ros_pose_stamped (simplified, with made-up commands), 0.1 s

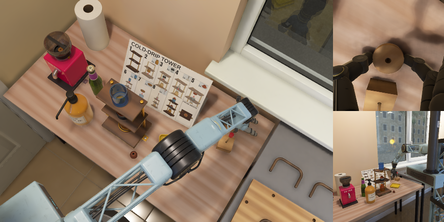R 972 18 24, 10 10 -99, 65 -76 -1, 58, tips 0 -43 176, 30 117 164, 0 39 178, -30 119 162. Base. Camera 364 -162 1505, 26 27 -93, 77 -64 3
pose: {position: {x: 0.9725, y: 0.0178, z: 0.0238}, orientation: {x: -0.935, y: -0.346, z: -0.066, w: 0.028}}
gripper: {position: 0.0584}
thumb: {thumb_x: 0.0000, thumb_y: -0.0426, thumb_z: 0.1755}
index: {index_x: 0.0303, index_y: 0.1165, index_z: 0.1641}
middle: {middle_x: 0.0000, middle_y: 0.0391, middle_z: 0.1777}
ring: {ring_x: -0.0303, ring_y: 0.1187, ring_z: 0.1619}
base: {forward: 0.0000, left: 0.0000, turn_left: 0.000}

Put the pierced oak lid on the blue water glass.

pose: {position: {x: 0.9714, y: 0.0182, z: 0.0336}, orientation: {x: -0.935, y: -0.346, z: -0.066, w: 0.029}}
gripper: {position: 0.0434}
thumb: {thumb_x: 0.0000, thumb_y: -0.0306, thumb_z: 0.1736}
index: {index_x: 0.0303, index_y: 0.1097, index_z: 0.1693}
middle: {middle_x: 0.0000, middle_y: 0.0207, middle_z: 0.1738}
ring: {ring_x: -0.0303, ring_y: 0.1107, ring_z: 0.1679}
base: {forward: 0.0001, left: 0.0000, turn_left: 0.000}
